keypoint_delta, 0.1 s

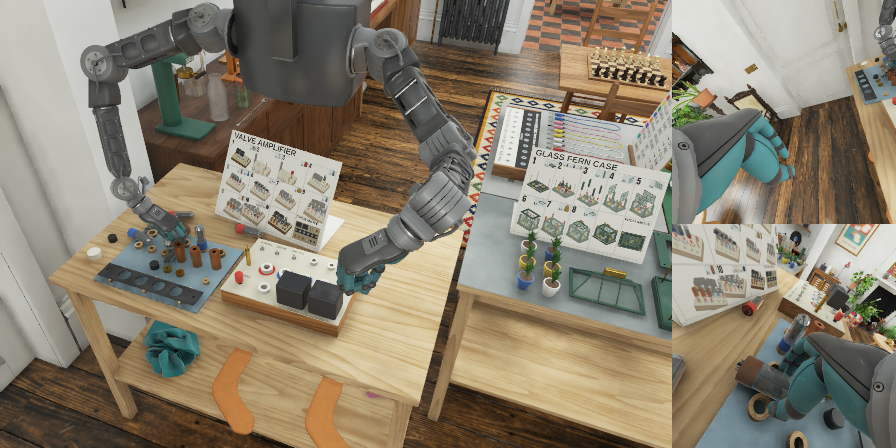R -494 1076 1222, 4 99 11, 94 0 -35, 49, tips 15 15 124, 23 78 125, 6 79 125, -10 40 66. L 55 647 611, -5 100 0, 98 5 18, 4, tips 15 -33 124, 16 -61 125, 7 -43 74, -10 -40 66. Base. Camera 1936, 2 63 77, 100 -3 0

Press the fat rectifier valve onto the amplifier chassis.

R500500500507499497492499503t500504500i500496500m500495500r500500499 L500500500504500501496500499t500500500i499501500m500500500r500500500 B500500500
